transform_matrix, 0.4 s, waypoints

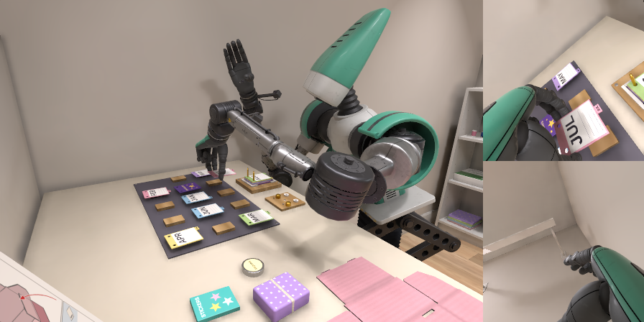R 451 -113 394, 27 88 39, 20 -45 87, 96, tips 15 -12 123, 21 106 124, 4 106 125, -13 107 122, -28 104 102. L 547 21 74, 2 -2 -100, -33 94 -2, 53, tips 15 -12 124, 24 -80 126, 6 -80 125, -10 -41 61, -22 -41 55. Base. Camera 578 820 362, -13 -94 -31, -99 13 -1
right matrix: -0.941 0.200 0.272 0.451 0.160 -0.447 0.880 -0.113 0.298 0.872 0.388 0.394; gripper: 0.096; thumb: 0.015 -0.012 0.123; index: 0.021 0.106 0.124; middle: 0.004 0.106 0.125; ring: -0.013 0.107 0.122; little: -0.028 0.104 0.102
left matrix: -0.943 -0.332 0.017 0.547 -0.332 0.943 -0.016 0.021 -0.011 -0.021 -1.000 0.074; gripper: 0.053; thumb: 0.015 -0.012 0.124; index: 0.024 -0.080 0.126; middle: 0.006 -0.080 0.125; ring: -0.010 -0.041 0.061; little: -0.022 -0.041 0.055
base: 0.000 0.000 0.000

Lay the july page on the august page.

right matrix: -0.940 0.198 0.276 0.450 0.167 -0.439 0.883 -0.113 0.296 0.876 0.380 0.394
left matrix: -0.954 -0.299 0.006 0.460 -0.299 0.954 -0.027 -0.019 0.002 -0.028 -1.000 0.080; gripper: 0.038; thumb: 0.015 -0.016 0.124; index: 0.024 -0.078 0.125; middle: 0.006 -0.078 0.124; little: -0.021 -0.040 0.055
base: 0.000 0.001 0.000
